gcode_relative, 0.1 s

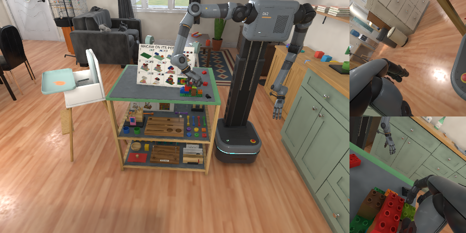R 294 -494 877, -4 1 -100, 16 99 1, 14, tips 18 25 107, 26 67 108, 6 44 66, -13 42 57. L 111 261 535, 20 14 -97, -85 52 -10, 96, tips 17 13 122, 29 -106 123, 6 -107 125, -18 -107 121. Base. Camera 1532 -632 1520, -81 1 -59, -1 100 2

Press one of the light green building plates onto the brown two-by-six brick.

T1 G91 G1 X0.1 Y0.0 Z1.6 A0.0 B0.0 C0.0 S0.0
